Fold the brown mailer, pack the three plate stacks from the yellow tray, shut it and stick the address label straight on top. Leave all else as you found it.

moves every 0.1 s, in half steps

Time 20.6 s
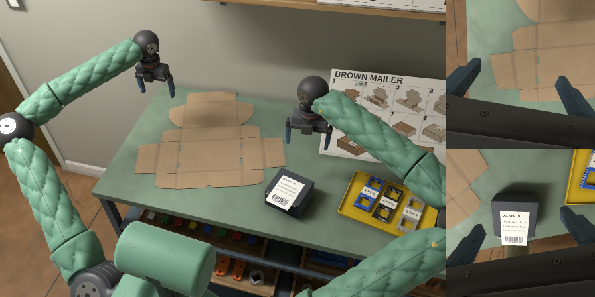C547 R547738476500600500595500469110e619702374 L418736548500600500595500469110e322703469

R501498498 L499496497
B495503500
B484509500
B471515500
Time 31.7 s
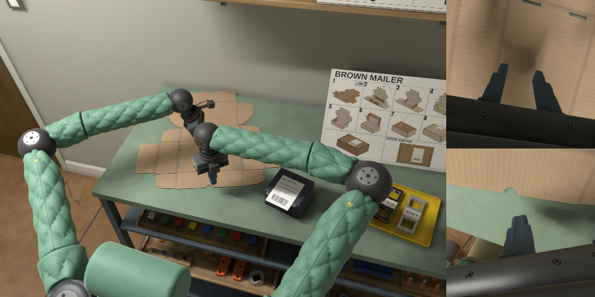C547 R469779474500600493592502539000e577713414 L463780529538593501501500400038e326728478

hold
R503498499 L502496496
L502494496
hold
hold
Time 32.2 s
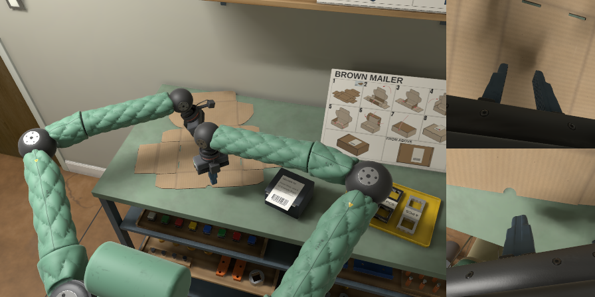C547 R469779474500600493592502539000e577713414 L463780529538593501501500400038e326728478

L502496496
hold
R501508498e496508509 L502510496
R500530500500502500500e496518513 L502534496499500502500
R499546502e498528519 L502548496e512524512
R497552501499500502500e499536521 L501546498e512522512
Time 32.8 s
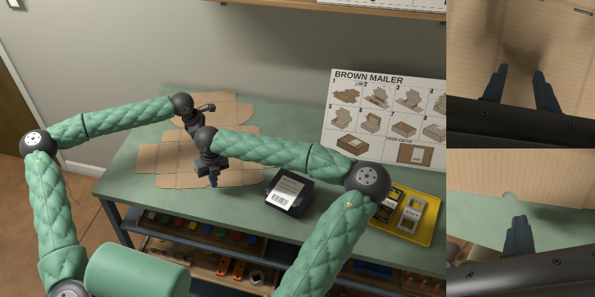C547 R469784475500600493592502538000e577714415 L463786529537593500501500400038e327730479

R498540499499500502500e498530519 L502532496e508518511
R501520498 L501520494e509518509
L502514492e509518509
L502514492e509516509
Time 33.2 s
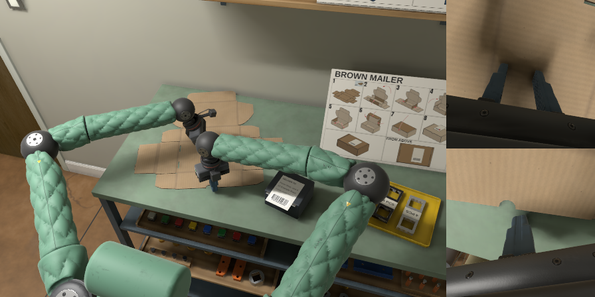C547 R468790475500600493592503538000e577717417 L463791529537593501501500400038e326732479

L502518492e509516509
Le512512508
hold
hold
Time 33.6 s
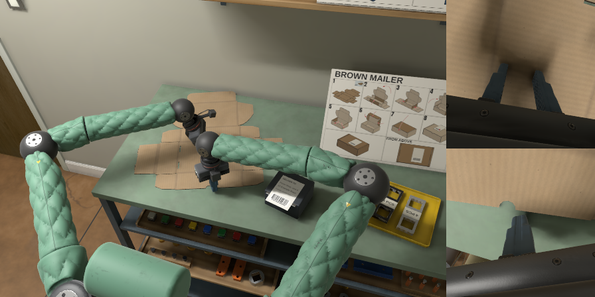C547 R468790475500600493592503538000e577717417 L463791529538593501501501400038e326732479

hold
R501502498
R501506498
R501510498
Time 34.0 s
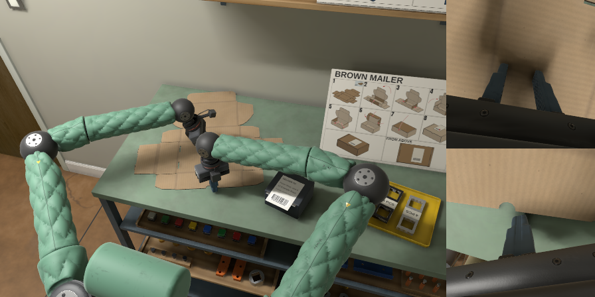C547 R468791475500600493592503538000e577718417 L463791529538593501501500400038e326732479

R501508498501498498500
R501504503 L501518494
R501500507 L502520492
R502500510
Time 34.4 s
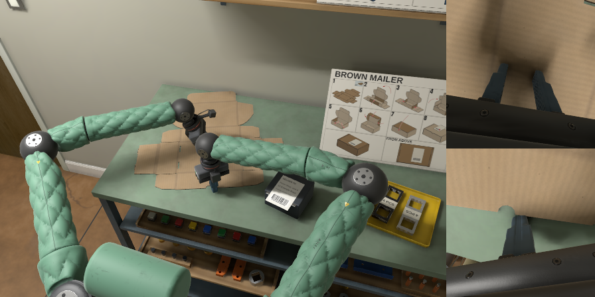C547 R468792476501600493592502539000e576719418 L463791529538593501501501400038e326732479

R501498512 L503522490
hold
R501494507502500501500
R502486510 L502522492
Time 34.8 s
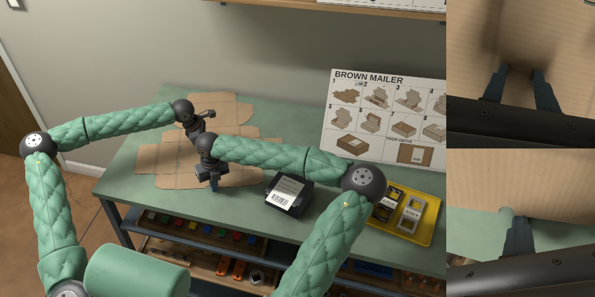C547 R468792476501600491592503539000e576719418 L463791528538593501501501400037e326732479

R502478510
R501470512
R500468513e494488499
R501468516
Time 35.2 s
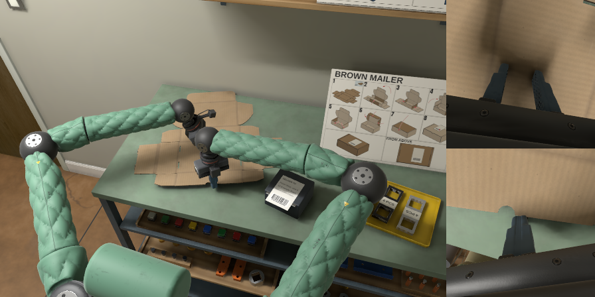C547 R468787477501600491592503539000e575717418 L463791528538593501502501400036e326732479

R500474513
R500496500
R501520483
R501534479506500501500
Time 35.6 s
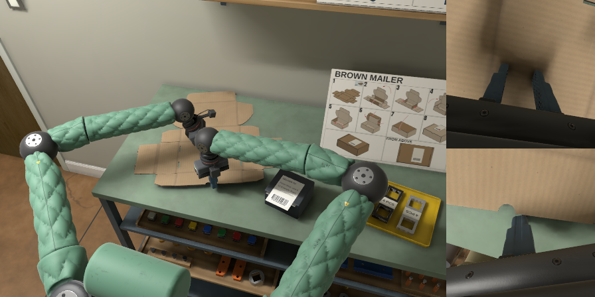C547 R468787476501600492592503539000e576717417 L463791528538593501502501400036e326732479

R502530486506500501500
R500516500506500501500
R500496513508500502500
R500476518513500502500e496490498
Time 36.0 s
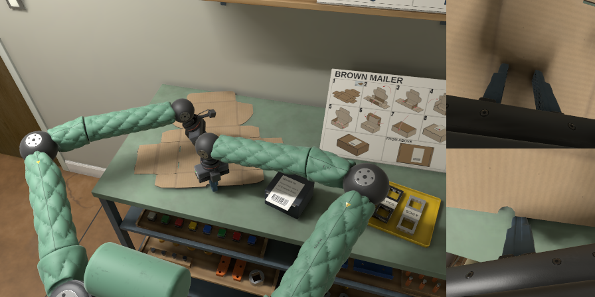C547 R468791476500600497592501539000e577718417 L463791528538593501502501400036e326732479

R500462522518500500500
R502450532521500501500
R501448545521500501500
R501454563523500507500
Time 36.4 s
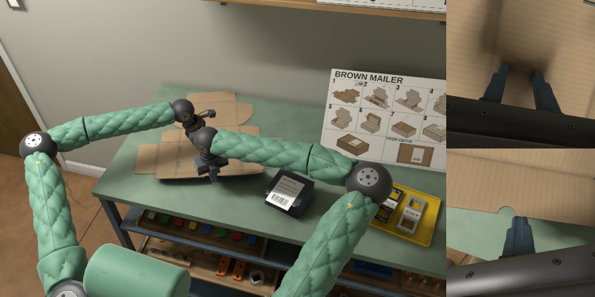C547 R468782480500600508592497539000e577713414 L463791528538593501502501400036e326732479

R500464575525498512500e505508498
R501486582525496521500e517532501
R502494579525494527500e529550500
R502504570521492530500e534564503
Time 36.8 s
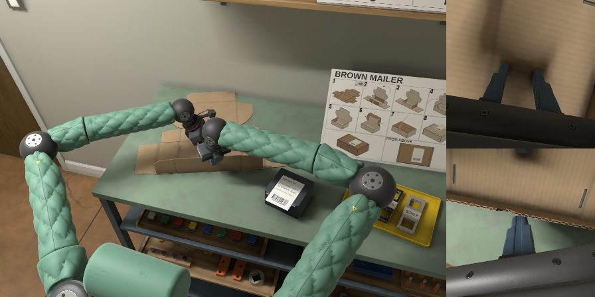C547 R468777498484596525591504542000e580717414 L463791528538593501502500400037e326732479

R501514563520492527500e531568506
R502524552515496520500e517556510
R502526538508498511500e504542515
R501518521
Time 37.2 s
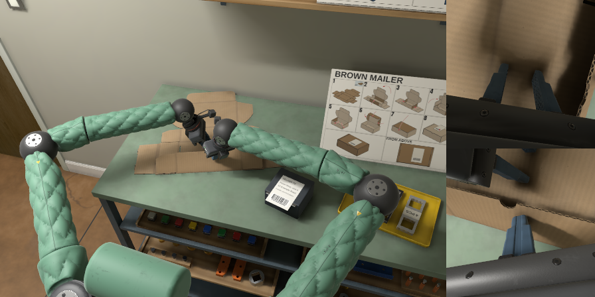C547 R468781507472591531589511545000e584726414 L463791528538593501502500400037e326732479

hold
R503502504
hold
hold
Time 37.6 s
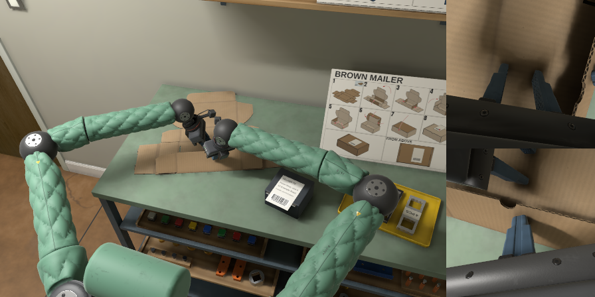C547 R468782507472591532588511545000e584727415 L463791528538593501502501400037e326732479

hold
R501482483498502495500
R501462461495504491500
R501442438492506485500
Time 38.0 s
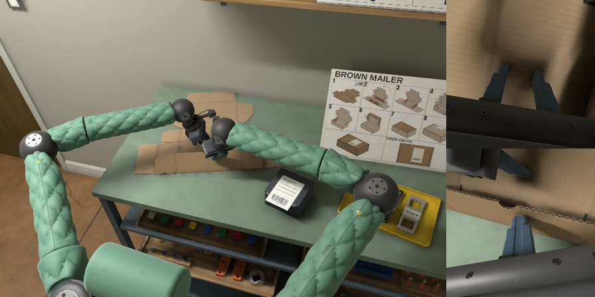C547 R468779504475592530589509544000e584724414 L463791528538593501502500400037e326732479

R508434433488506483500e485442484
R536442462485504484500
R571462505484502488500
R595480537480502491500
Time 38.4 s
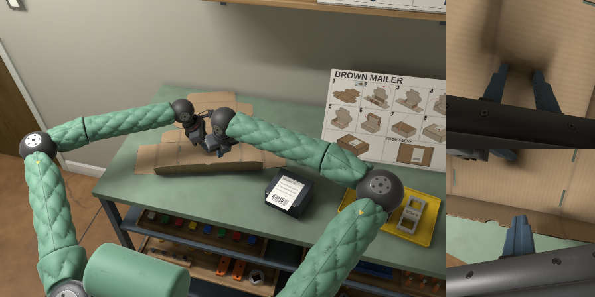C547 R477768498487597521591504541000e584715409 L463791528538593501502501400037e326732479

R599490547480502491500e502514505
R597496557481502489500e491510514
R587502564485500489500e482512524
R574516577488500488500e473520538
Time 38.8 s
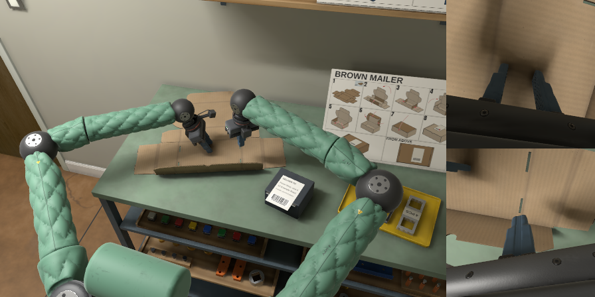C547 R496768511493599508592503540000e583717411 L463791528538593501502500400037e326732479

R563528586493502488500e462524548
R553534589494502488500e454526554
R552534591496500489500e451530556
R551534593496500489500e445532560
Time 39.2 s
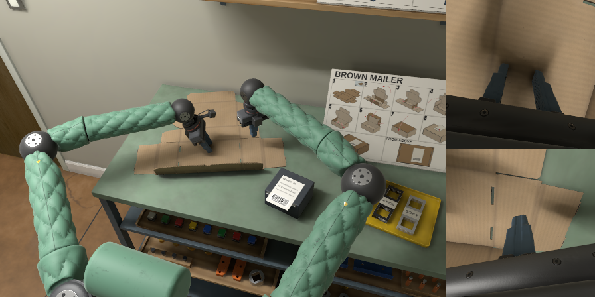C547 R508775530501600503592498539000e576721419 L463791528538593501502500400037e326732479

R550536590496500489500e440536560
R545546581495500491500e441544558
R536554568497500492500e446544552
R520554541
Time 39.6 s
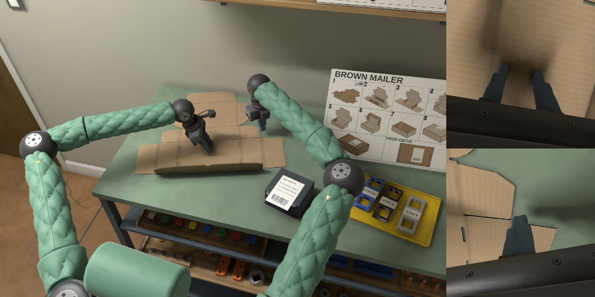C547 R516786546506600499592495539000e566727429 L463791528538593501502500400037e326732479

R508544515
R502532501
R498520499
R492510498
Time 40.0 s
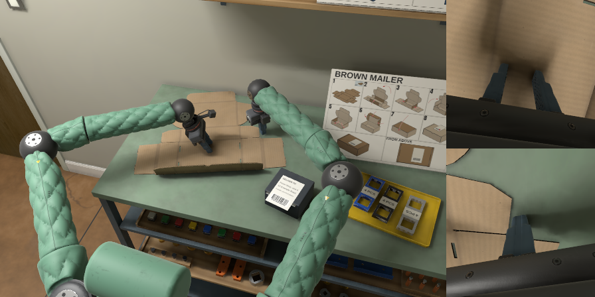C547 R517792547507600500592494539000e566731431 L463791528538593501502500400037e326732479

R490502497
R488500497
R488500497
R490498497500500500500
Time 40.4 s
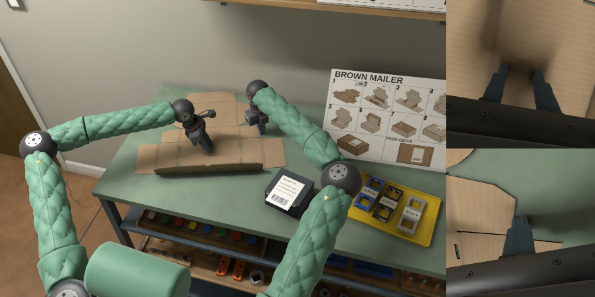C547 R515792547508600500592493538000e565731432 L463791528538593501502500400037e326732479

R492492498
R492480498
R490466497500498504500e483494507
R484458497500498509500
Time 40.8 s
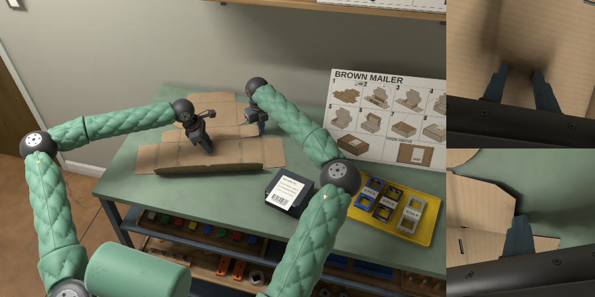C547 R515788547507600500592494539000e564730432 L463791528537593501502500400037e326732479

R481458498500500513500
R497488496500500504500
R516520499500500496500
R521540499501500494500
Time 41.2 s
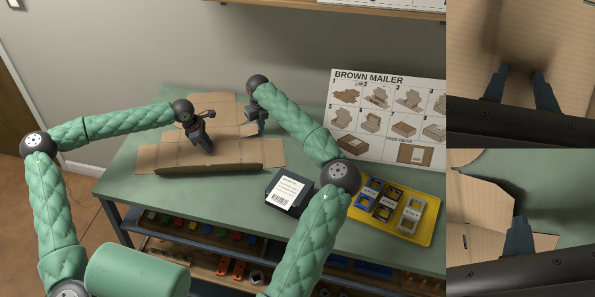C547 R515788547506600500592494539000e565729431 L463791528538593501502500400037e326732479

R514538498502500496500
R499518497
R486496498500500500500
R479474497500500504500e480502515
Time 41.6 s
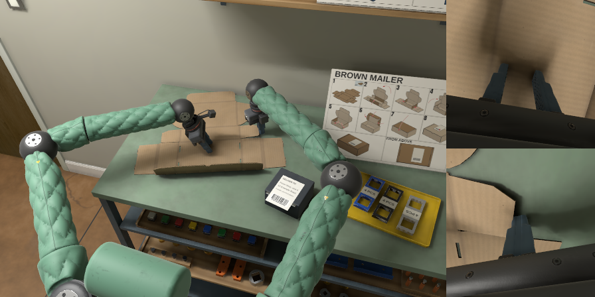C547 R515791547507600500592493538000e565731432 L463791528538593501502500400037e326732479

R475462497499500511500e481498511
R467452495499498517500
R455448496499498521500
R440450496499498526500
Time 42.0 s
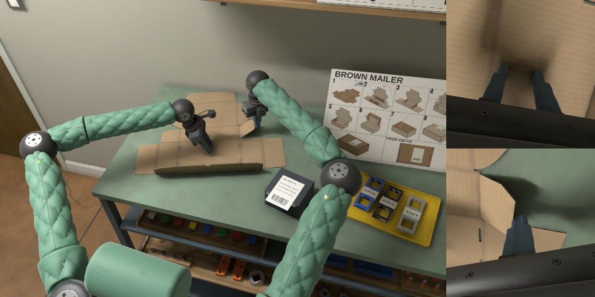C547 R509780547496600500592504538000e564729431 L463791528537593501502500400037e326732479

R429460495499500530500
R418480496501500531500e484530519
R418494496500500529500e481530522
R416514495499500520500e475536526
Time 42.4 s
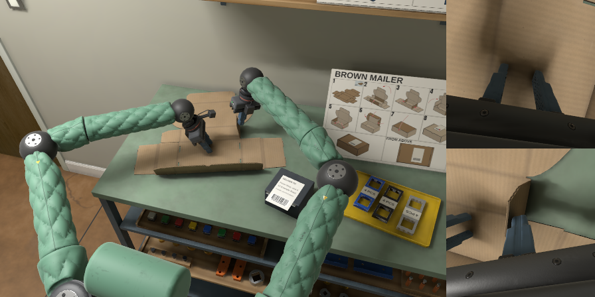C547 R494777547478597500590521539000e563732433 L463791528538593501502500400037e326732479

R425530495499500511500e469534527
R438542495e470534526
R460546496e477532520
R475546497e482532518
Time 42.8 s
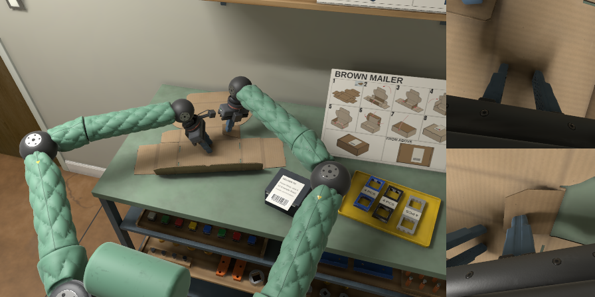C547 R480787546473596499589525538000e559737437 L463791528538593501502500400037e326732479

R486538498e486530515
R493524497e487524514
Re489518510
hold
hold
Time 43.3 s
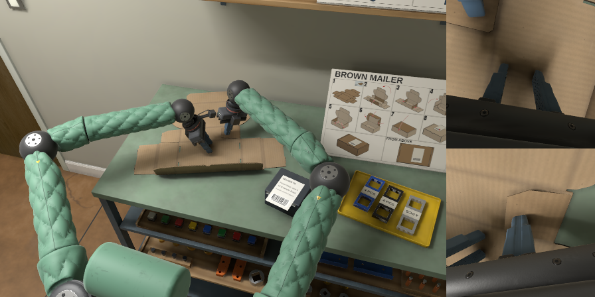C547 R479790546473596500589525539000e559739437 L463791528537593501502500400037e326732479

R508482497
R521454497
R550428497e506480492
R572420497502496501500e514474485
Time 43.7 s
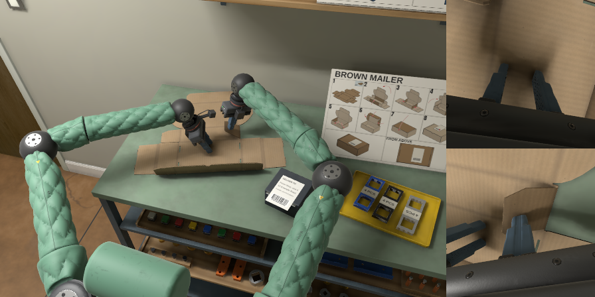C547 R486780546473596499589525539000e560736436 L463791528538593501502500400037e326732479

R572434488506486496500
R555454478512474493500
R541466471516466490500
R533470469516464490500
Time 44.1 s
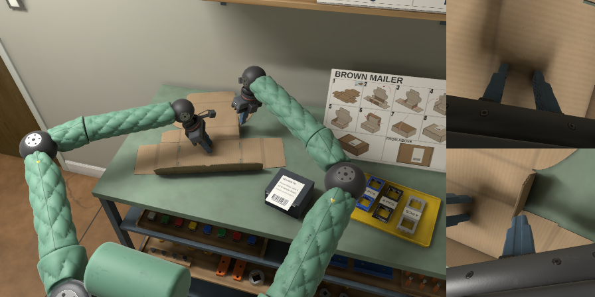C547 R496771542478598503581516557000e568731430 L463791528538593501502500400037e326732479

R529476463516464490500e528492478
R527480457517466488500e530486474
R525484443517466488500
R519490432515466487510
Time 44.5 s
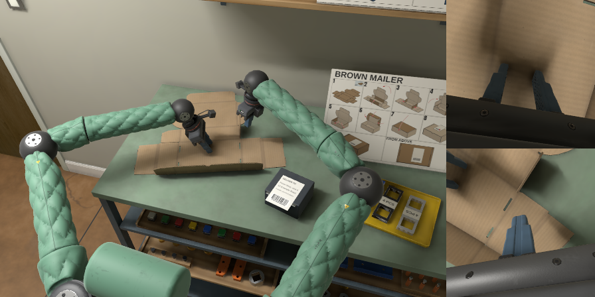C547 R501768534484598509567504574000e577727422 L463791528538593501502500400037e326732479

R518498420516466485507
R515500412517466484500e553496450
R515502408516466485500e553494445
R514504405514466485504
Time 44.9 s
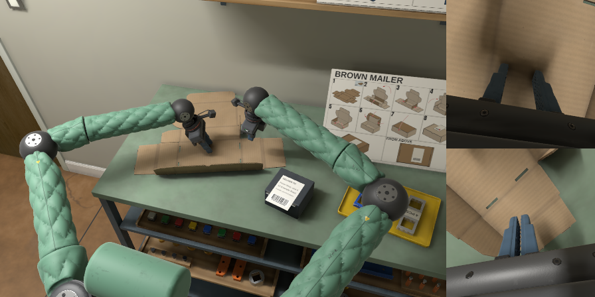C547 R504768514492598519543486589004e589725409 L463791528537593501502500400037e326732479

R514504407514466485500
R513504409516466485505
R514504407516466485500e548506441
R514504407516466485500e545504439
